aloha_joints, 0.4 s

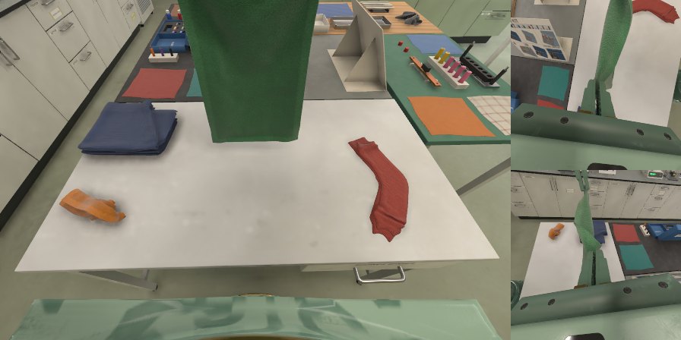R joints 107 24 -73 42 -75 96 -106, 631 -114 1352, 15 87 -48, 95 1 31, 3. L joints 110 18 -59 44 132 -121 -21, 624 144 1349, 27 -45 -85, -95 0 -30, 4. Torso joints 389. Base. Head 0 55. Camera 121 0 1415, 57 0 -82, 0 -100 0
[1.925, 0.312, -1.021, 0.769, 2.309, -2.118, -0.362, 0.04, 1.874, 0.424, -1.279, 0.726, -1.309, 1.668, -1.848, 0.02, 0.389, 0.000, 0.000, 0.000, 0.001, 0.959]

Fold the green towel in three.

[1.849, 0.372, -1.021, 0.903, 2.304, -2.080, -0.323, 0.00, 1.806, 0.486, -1.263, 0.855, -1.298, 1.595, -1.789, 0.00, 0.389, 0.000, 0.000, 0.000, 0.001, 0.956]
